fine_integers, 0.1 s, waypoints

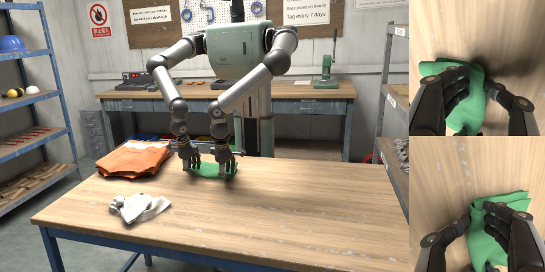R 488 -72 838, -29 0 -96, -95 -12 29, 22, tips 0 -21 145, 23 19 147, 0 19 147, -23 19 147. L 469 90 836, -28 -7 -96, 95 11 -29, 23, tips 0 21 145, 23 -19 147, 0 -20 147, -23 -19 147. Base. Camera 1580 654 1449, -81 -48 -33, -48 87 -8
48832,-7235,83771,21930,-19393,-3225,2169,0,-2057,14500,2303,1860,14668,0,1882,14652,-2303,1881,14698,46921,9022,83595,-19585,-22146,3652,2336,0,2149,14487,2303,-1928,14658,0,-1957,14666,-2303,-1926,14659,0,0,0

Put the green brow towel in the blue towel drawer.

49508,-7187,83867,22129,-19545,-2863,2689,0,-2457,14500,2303,2260,14668,0,2282,14652,-2303,2281,14698,47665,9115,83693,-19771,-22276,3380,3034,0,2649,14487,2303,-2428,14658,0,-2457,14666,-2303,-2426,14658,60,-40,-5
